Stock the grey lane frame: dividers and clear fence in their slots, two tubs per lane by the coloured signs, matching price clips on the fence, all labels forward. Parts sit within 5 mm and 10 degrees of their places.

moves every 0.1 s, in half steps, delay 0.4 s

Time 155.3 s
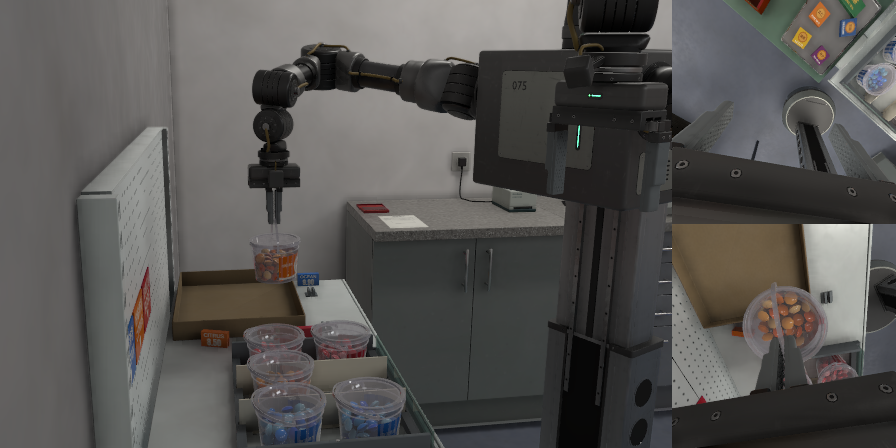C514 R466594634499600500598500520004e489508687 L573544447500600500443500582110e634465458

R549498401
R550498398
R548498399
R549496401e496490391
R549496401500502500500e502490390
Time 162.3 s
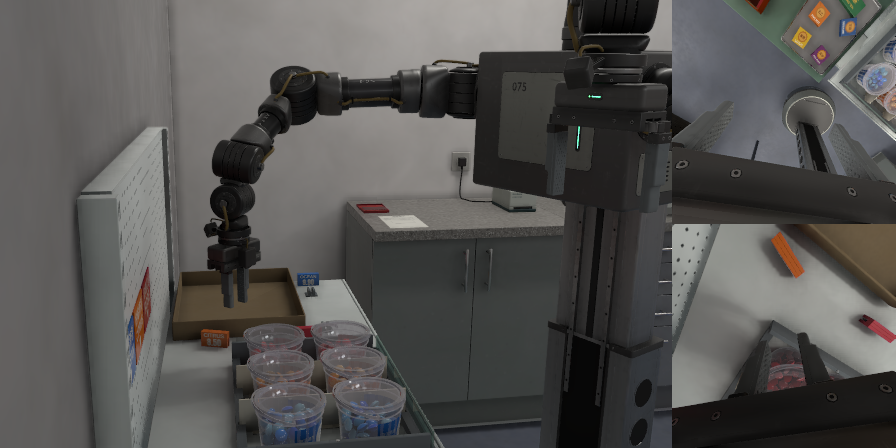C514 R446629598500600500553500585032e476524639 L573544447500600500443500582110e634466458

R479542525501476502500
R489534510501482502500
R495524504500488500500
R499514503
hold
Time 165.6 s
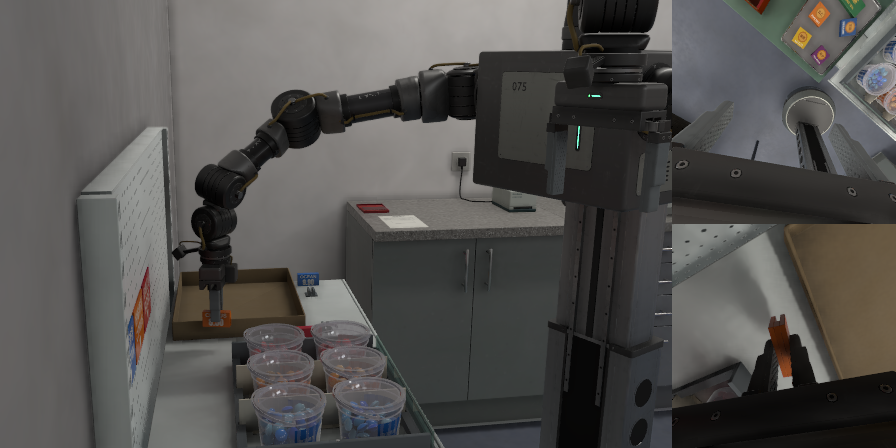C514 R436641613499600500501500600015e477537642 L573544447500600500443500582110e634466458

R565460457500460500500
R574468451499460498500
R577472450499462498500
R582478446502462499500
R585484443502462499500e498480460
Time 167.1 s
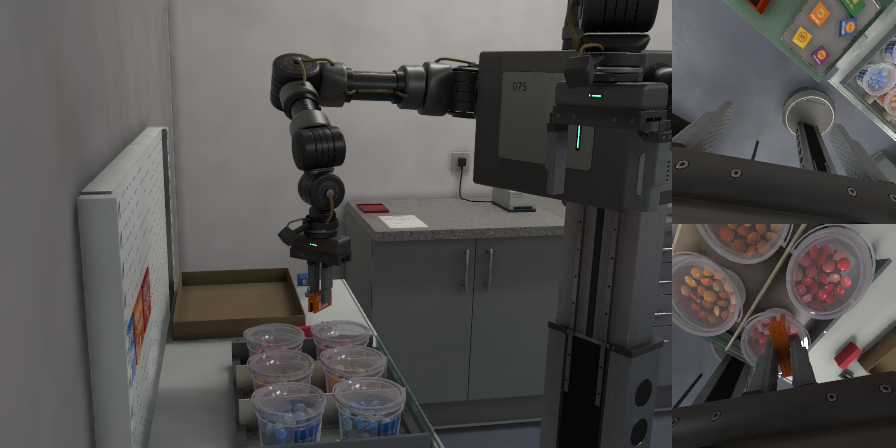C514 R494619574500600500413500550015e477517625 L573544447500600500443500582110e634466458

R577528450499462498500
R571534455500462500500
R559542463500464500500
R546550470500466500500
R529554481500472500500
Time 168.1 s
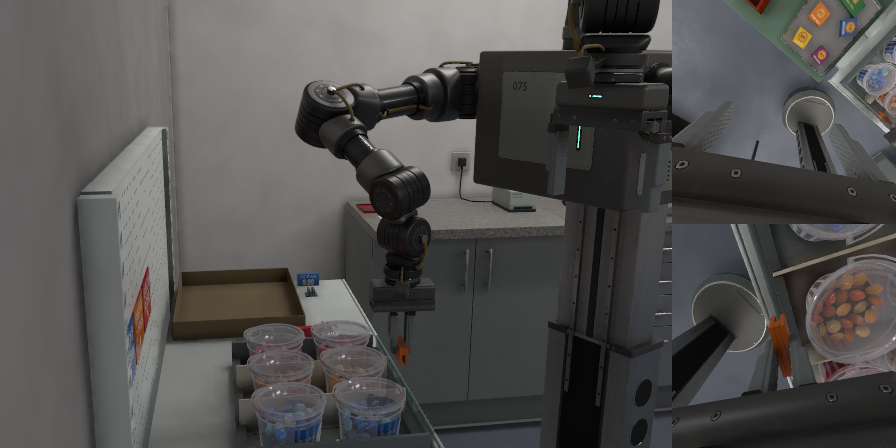C514 R529636551500600501401500487015e493530587 L573544447500600500443500582110e634466458

R500500500
hold
hold
R500500500
R500502500
R500506500
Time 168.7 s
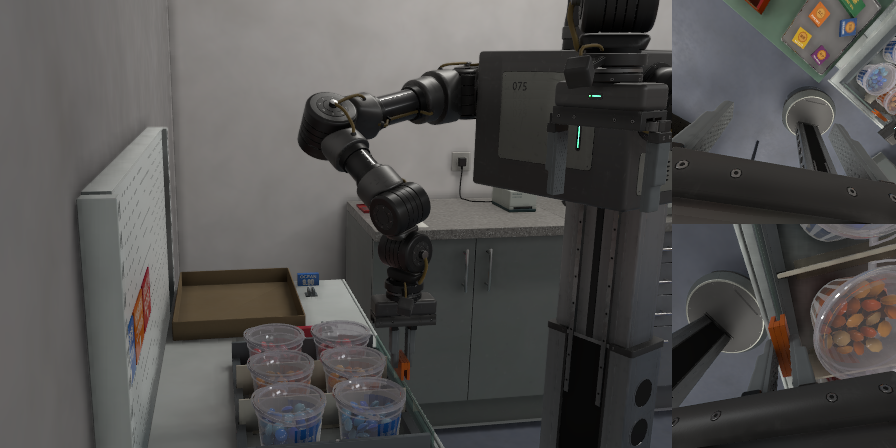C514 R530641551500600500401500483015e495536586 L573544447500600500443500582110e634466458

R500510500
R500510500
R500510500
hold
hold
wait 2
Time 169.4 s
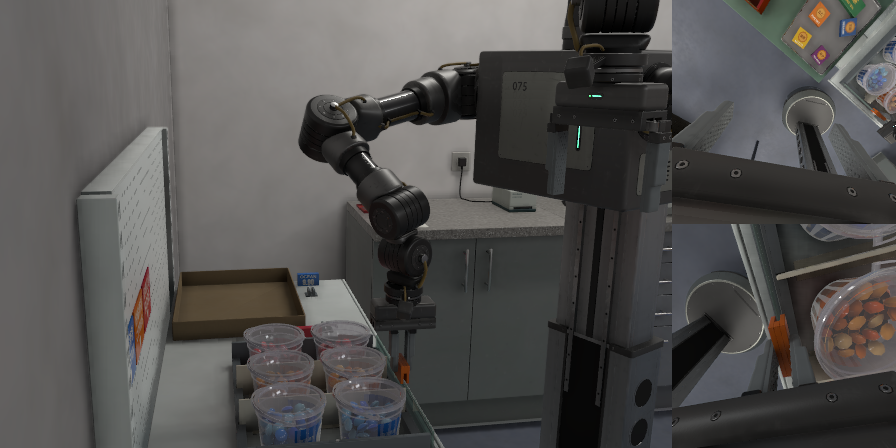C514 R530643551500600500401500483015e495537586 L573544447500600500443500582110e634466458

hold
R500502500
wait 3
R500512500
R498522501
R499524503
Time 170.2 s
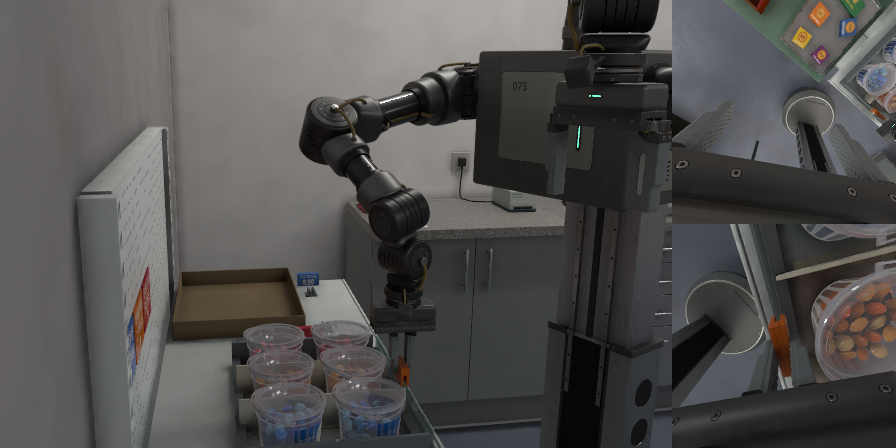C514 R530644551500600500401500483015e495538586 L573544447500600500443500582110e634466458

R498518501
R500512500
hold
hold
hold
R498502501
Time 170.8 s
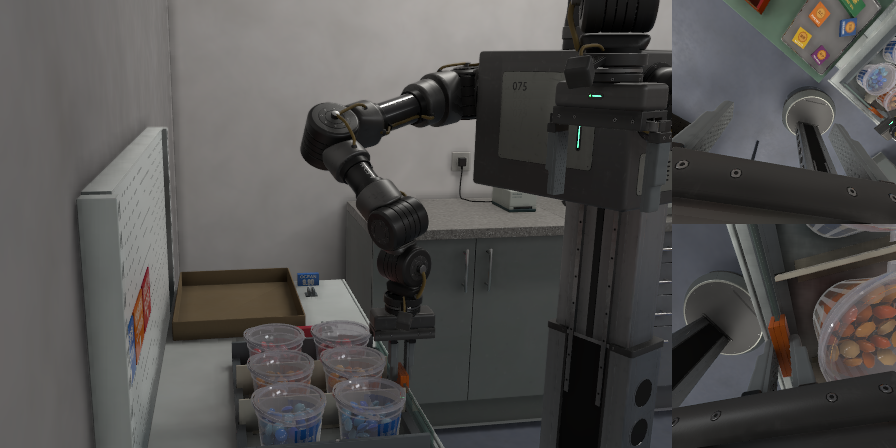C514 R529648551500600500401500483015e496540586 L573544447500600500443500582110e634466458

R498496501
R498494501
hold
hold
hold
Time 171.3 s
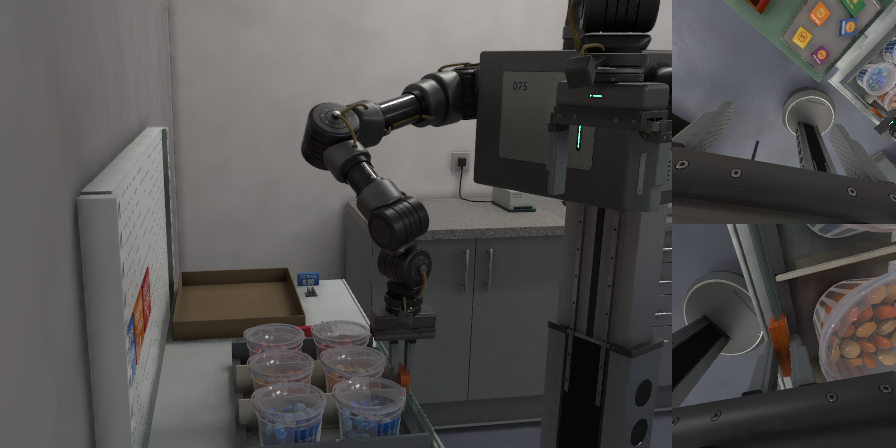C514 R530648551500600500401500483015e496541586 L573544447500600500443500582110e634466458

hold
hold
R500504500
R500506500502500499510
R502504499502500499506
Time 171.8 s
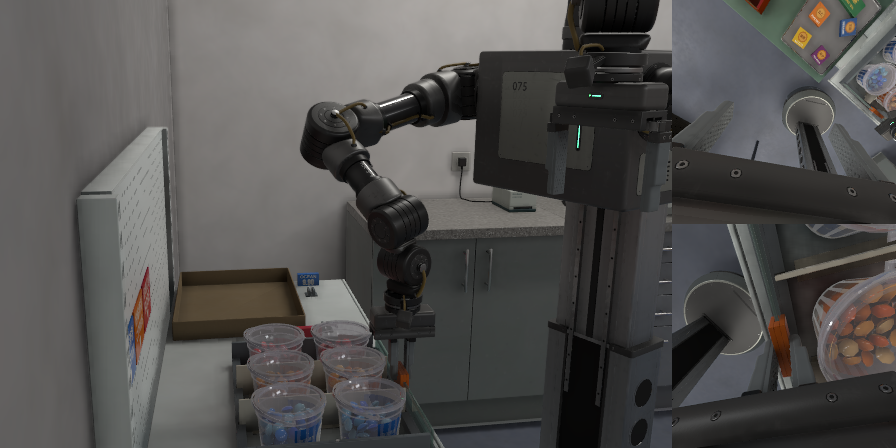C514 R529647551500600500401500483015e496540586 L573544447500600500443500582110e634466458

hold
R500502500
R498498501
R501480502
R501456502498502501500
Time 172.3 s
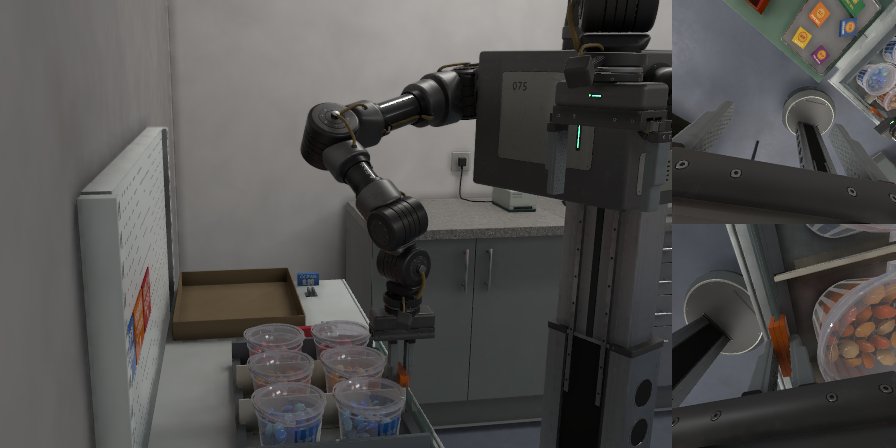C514 R529648551500600500401500484017e496541586 L573544447500600500443500582110e634466458

R495434508498516501500e483450511
R489422517500530500500e477440519
R481428530502538499500e470446535
R473438542500540500512e465454549
R465452556500540500500e463464561
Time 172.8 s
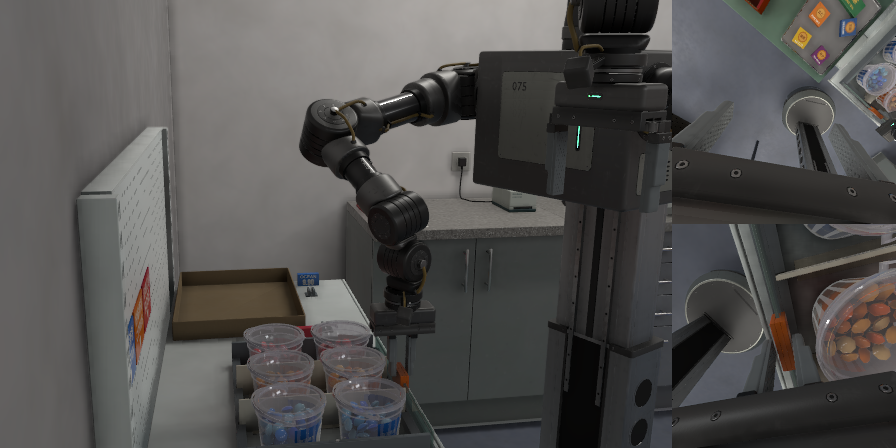C514 R529644551500600500401500484021e495538586 L573544447500600500443500582110e634466458

R458460565500540500500e461466572
R453470575502540499500
R450478578500540500500
R448486583500540500500
R443490589500540500500
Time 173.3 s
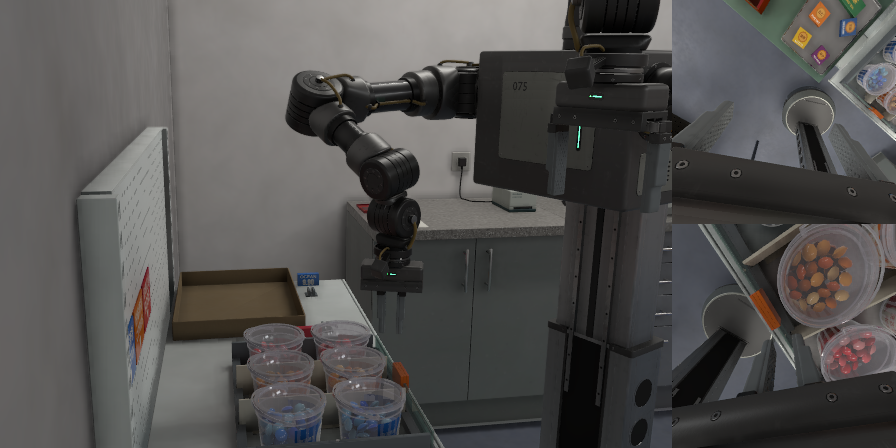C514 R524626559500600500401500516022e487525596 L573544447500600500443500582110e634466458

R440496592502540499500
R441500594502540499500e485494616
R442504592500540500500e493496614
R445508588500540500500e500502615
R447514581500540500500e506506602
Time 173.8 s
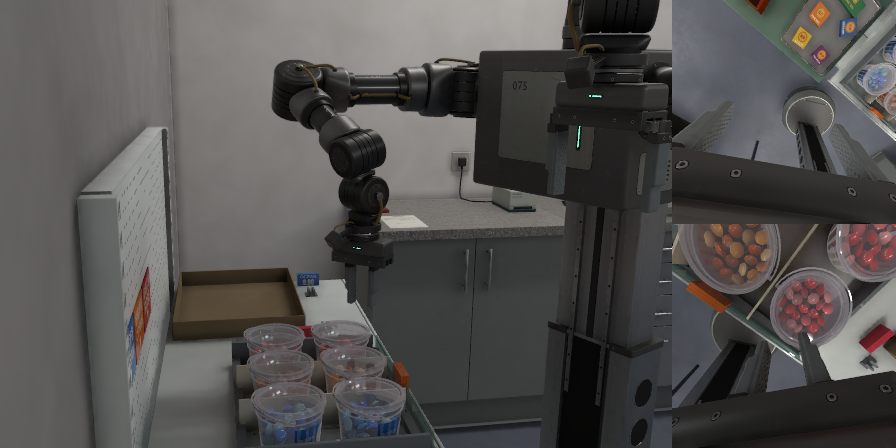C514 R511621580500600499413500550033e478520621 L573544447500600500443500582110e634466458

R450524578500540500500e509512593
R454530572500540500500e515520586
R458536565500540500500e519538580
R467546555500540500500
R472552545501538502500
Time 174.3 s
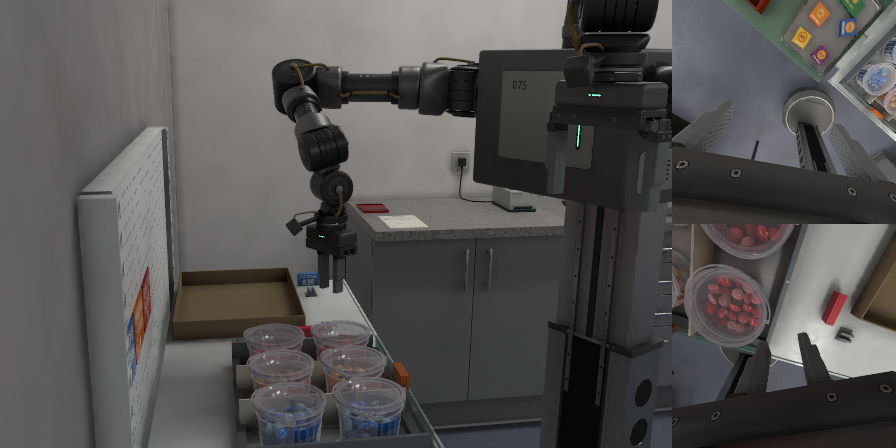C514 R496622603500600500437500578033e477520651 L573544447500600500443500582110e634466458

R481556528501532502500
R489550517500526500500
R496540506500518500500
R499528503501510502500
R500514500501504502500
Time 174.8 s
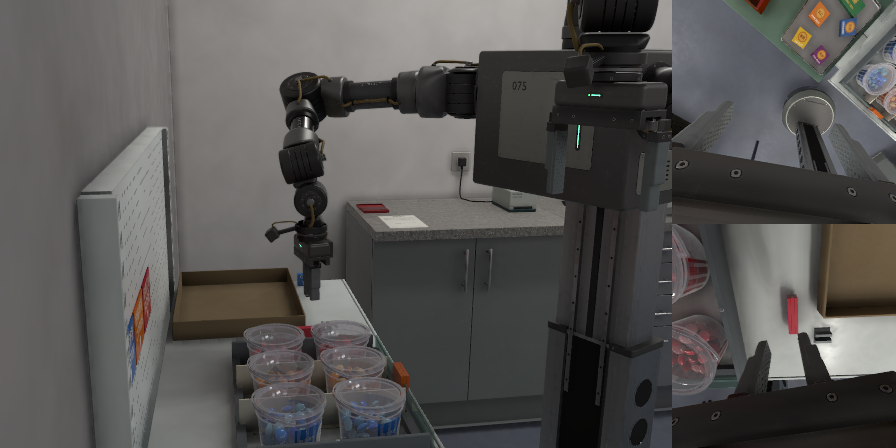C514 R486633619500600500469501595033e481528669 L573544447500600500443500582110e634466458

hold
hold
hold
R500500500
R500504500
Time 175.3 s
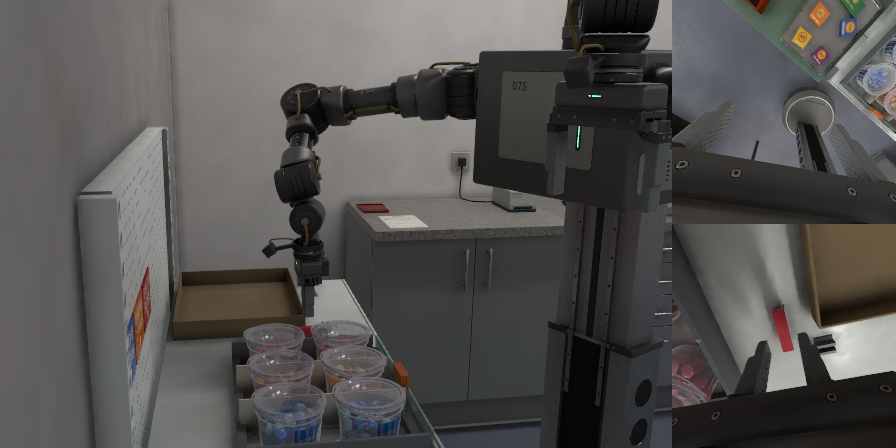C514 R484642622500600500483500599033e481534669 L573544447500600500443500582110e634466458

R500518500
R500534500
R500546500
R500548500
R500538500
R500526500
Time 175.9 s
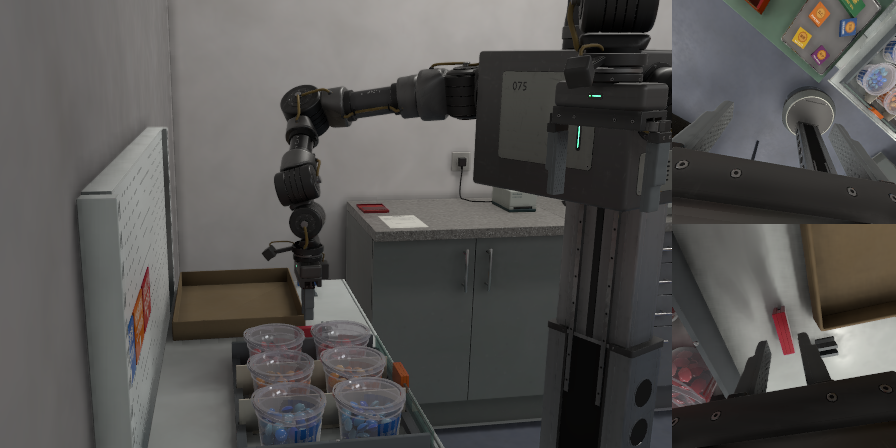C514 R484645622500600500483500599033e481535669 L573544447500600500443500582110e634466458

R501514502
hold
R500500500
R500500500499500498468
hold
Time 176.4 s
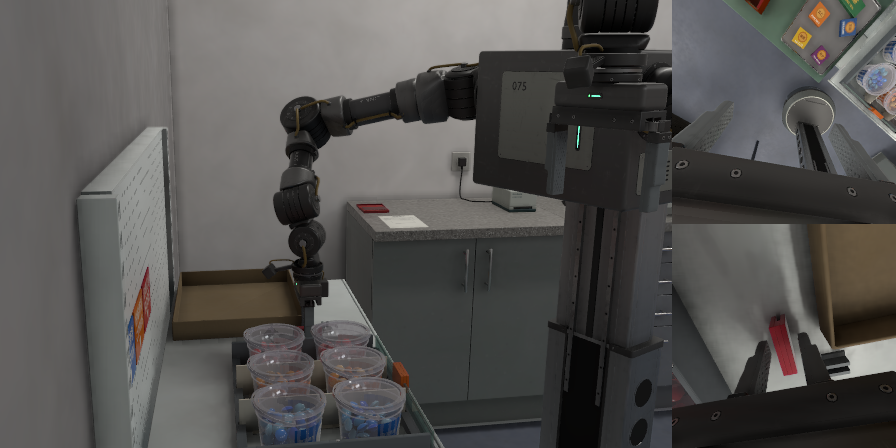C514 R484655622500600500483500598033e482541666 L573544447500600500443500582110e634466458

R500500500500500500500
hold
hold
hold
hold
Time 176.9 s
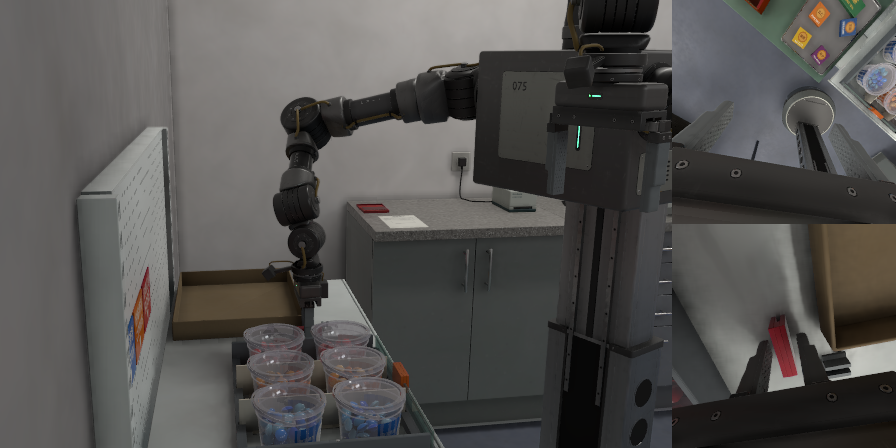C514 R484655622501600500483500598023e482542666 L573544447500600500443500582110e634466458

hold
R500482500500504500500e497484503
R500464500500510500500e496474508
R501450497500520500500
R507444495500528500500
R510440492500534500500
R513440489500536500500
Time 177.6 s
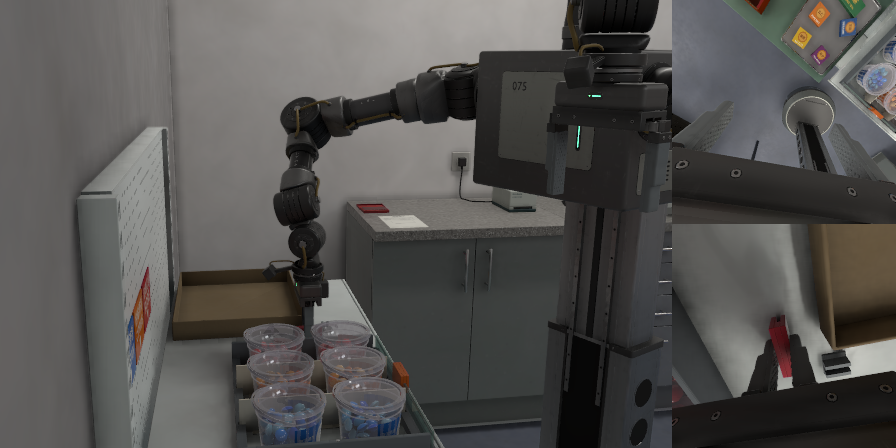C514 R484654622500600500484500599015e481541666 L573544447500600500443500582110e634466458

R517444483500538500500
R520450480500538500500
R525458476502538499500
R530462472501536497500e490480472
R537468467499538498500
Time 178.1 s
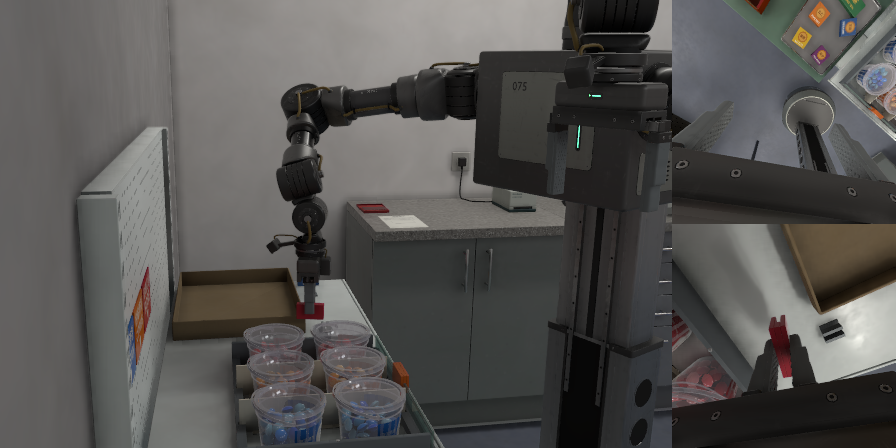C514 R486639620500600499509501600015e481533670 L573544447500600500443500582110e634466458

R540474464500538500500
R545482460500538500500
R547486455500538500500
R552492451500538500500
R554498450502538499500
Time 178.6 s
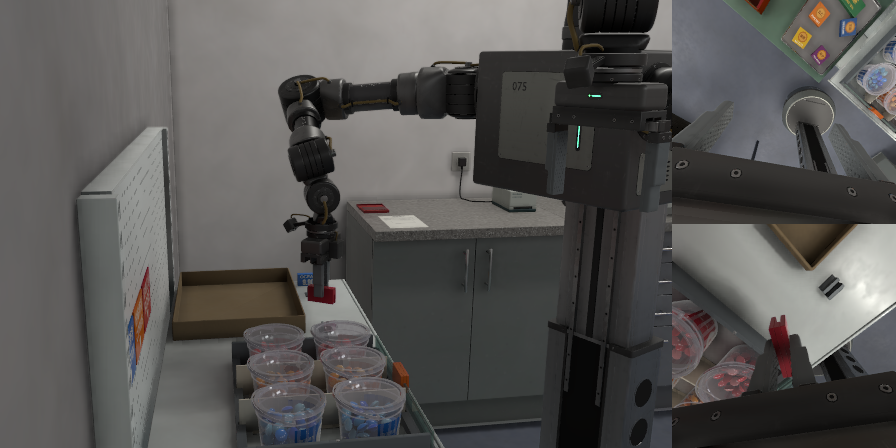C514 R493628613500600499542501591015e479529665 L573544447500600500443500582110e634466458

R556502449499538498500e495506417
R554506450499538498500
R550508452500538500500
R547514455500540500500
R545520460500540500500
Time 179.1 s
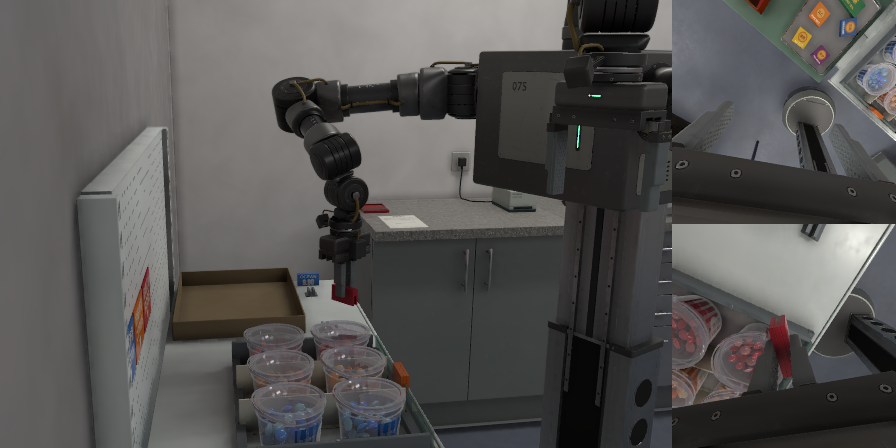C514 R505625602500600500570500572015e477530648 L573544447500600500443500582110e634466458

R540526464500538500500
R532532471500536500500
R524538478498534501500
R513540489498526501500
R507540495499518498500
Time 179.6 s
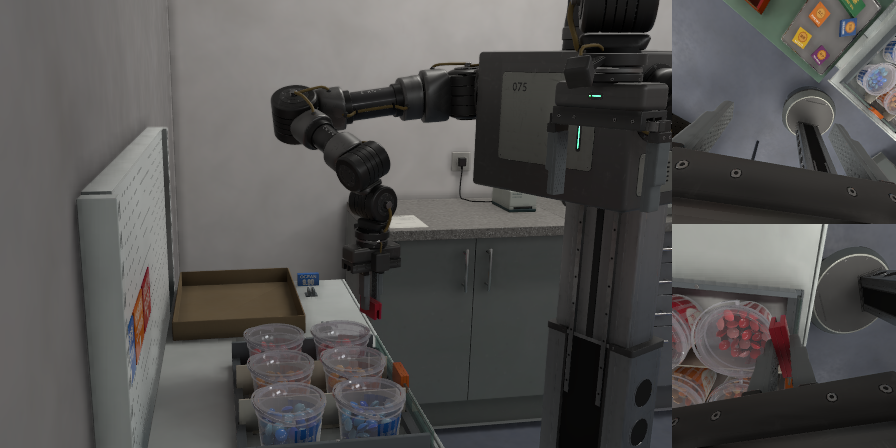C514 R518628590500600500590500544015e478534627 L573544447500600500443500582110e634466458

R502534499499510498500
R500526500
R500514500
R500504500
hold
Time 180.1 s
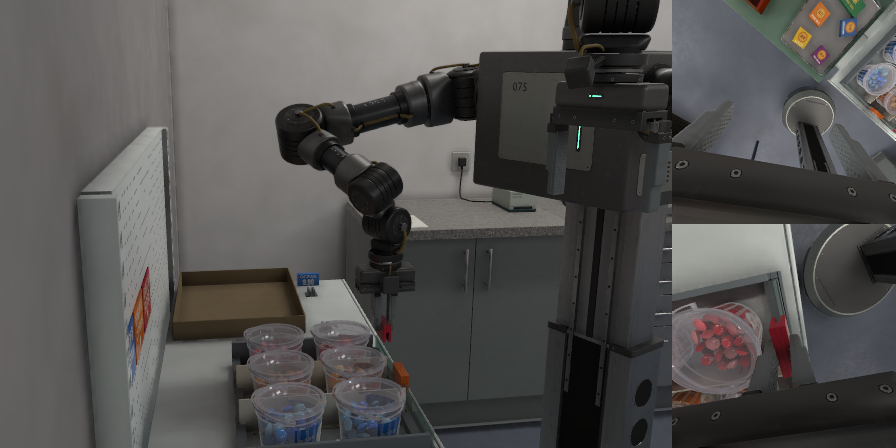C514 R524638585500600500598500519015e481544620 L573544447500600500443500582110e634466458

hold
R501502502
R499504503
R499508503
R501510502
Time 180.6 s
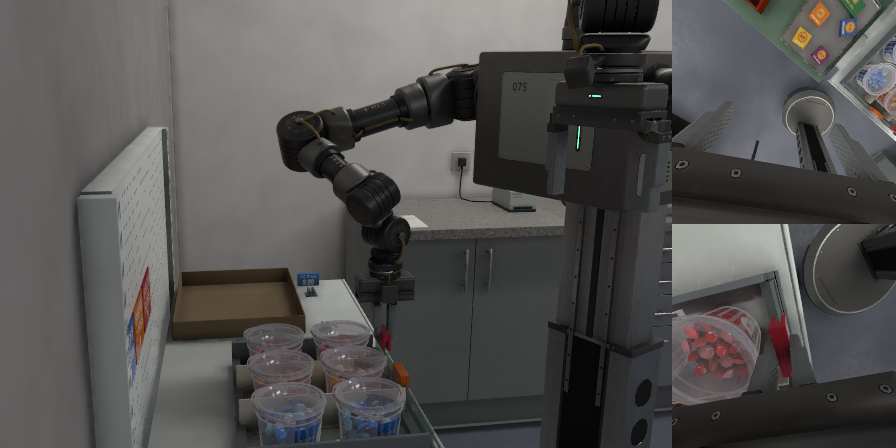C514 R524641584500600500599500517015e482547621 L573544447500600500443500582110e634466458

R501510502
R500512500
hold
hold
hold
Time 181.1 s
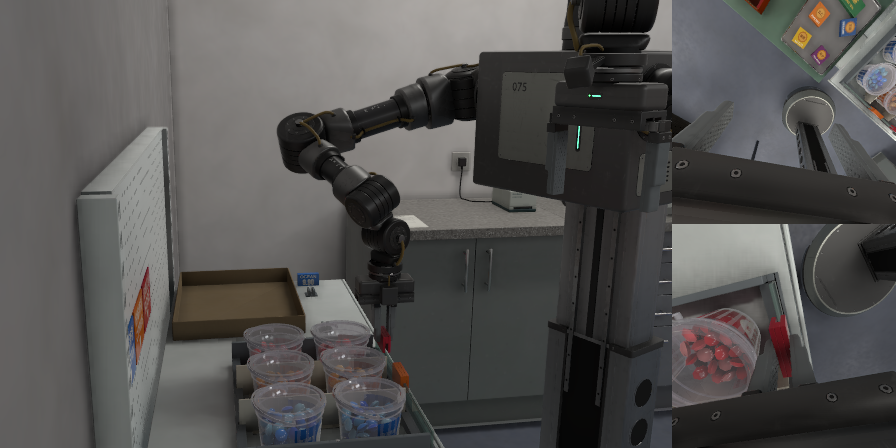C514 R524643585500600500599500517015e482547621 L573544447500600500443500582110e634466458

R500512500
R500522500e505510496
R501524502
R500518500
R500512500
hold
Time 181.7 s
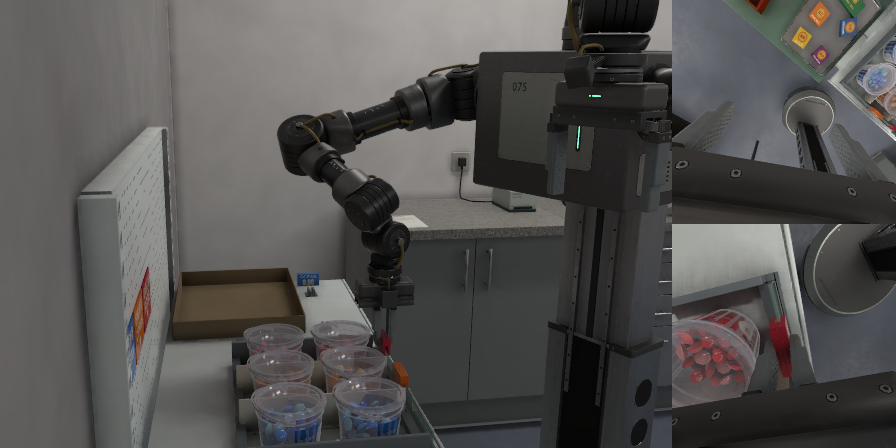C514 R524645585500600500599500517015e482549621 L573544447500600500443500582110e634466458

hold
hold
R500502500
R500496500
R500494500
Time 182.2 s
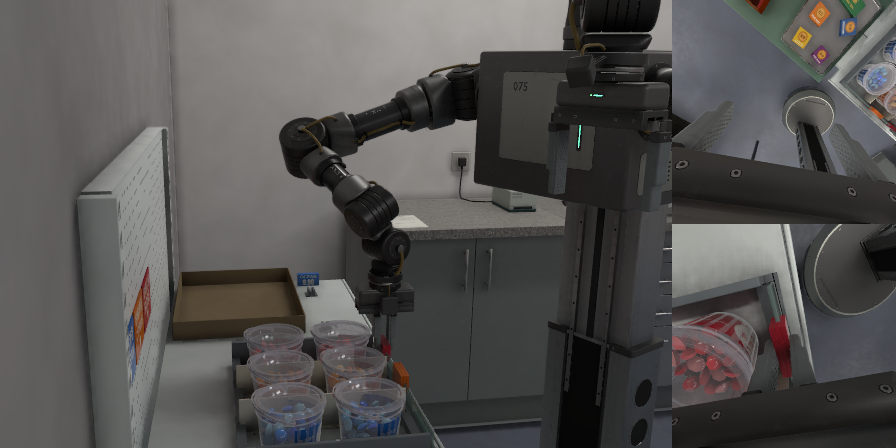C514 R524648585500600499599500517015e483550621 L574544447500600500443500582110e634466458

hold
hold
R500498500
hold
R500502500
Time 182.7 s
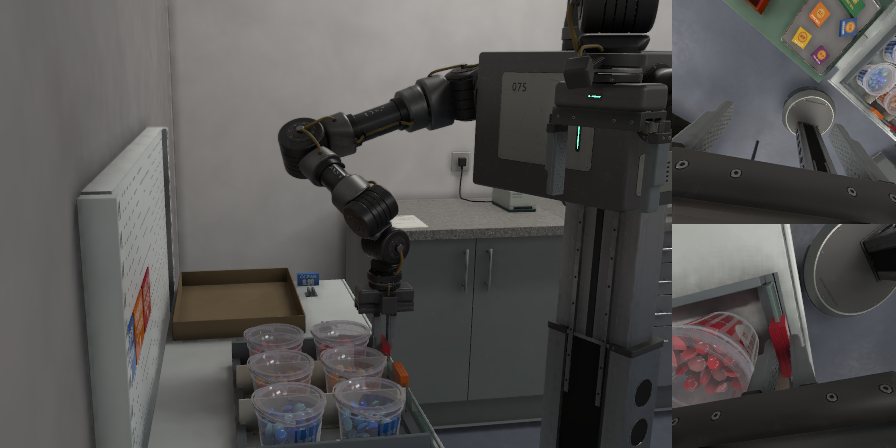C514 R524647585500600500599500517015e482550621 L573544447500600500443500582110e634466458

R500504500
R500506500500500500510
R500504500500500500506
hold
hold
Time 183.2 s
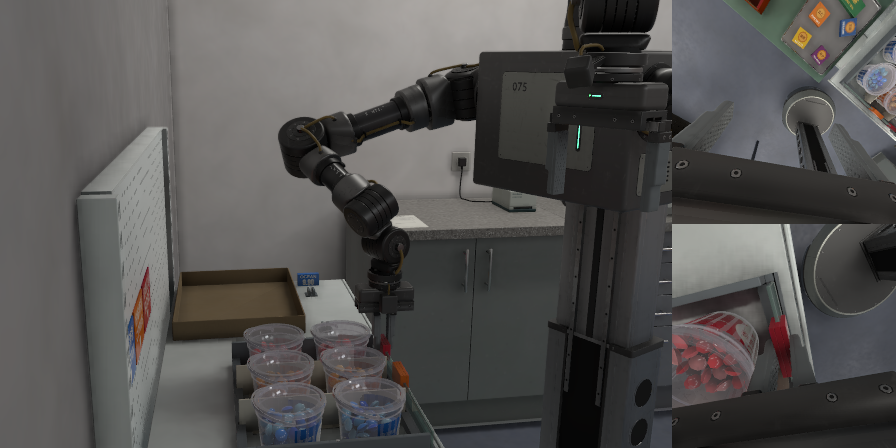C514 R524647585500600500599500517015e482550621 L573544447500600500443500582110e634466458

R500488500
R500470500
R497448510500494500500
R491428529501482502500
R483424553501472502500
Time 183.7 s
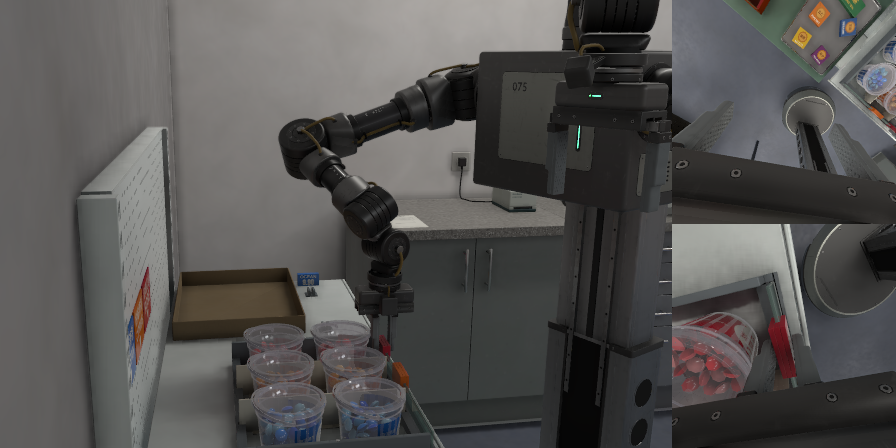C514 R524648585500600500599500517021e483551621 L573544447500600500443500582110e634466458

R477440577500468500500
R472458596502466499512e480456608
R467468606502466499500e490462628
R467478606500468500500e503470640
R467484608500470500500e518478651
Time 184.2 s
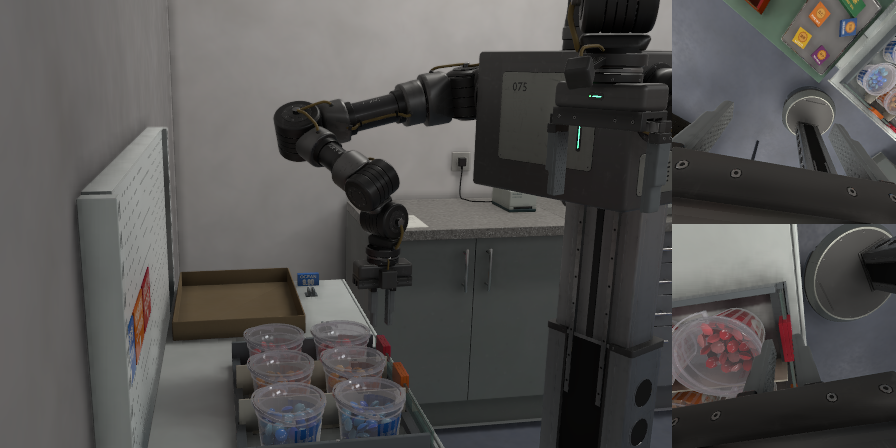C514 R522634590499600499596501528021e479540625 L573544447500600500443500582110e634466458

R467486606500470500500
R467490608502470499500
R467492608502470499500
R467494608500470500500
R466496609501472502500
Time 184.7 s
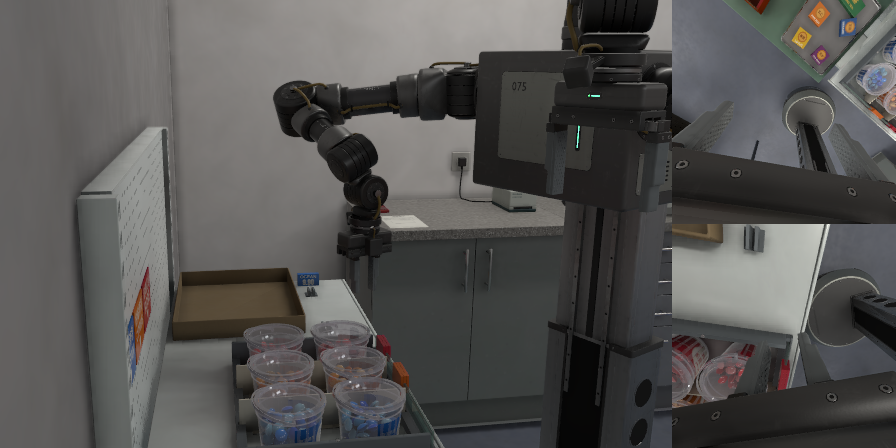C514 R514626616500600499584501554033e478531659 L573544447500600500443500582110e634466458

R467498608501472502500
R467500608500472500500
R467502608500472500500
R465502607501472502500
R467502606501472502500
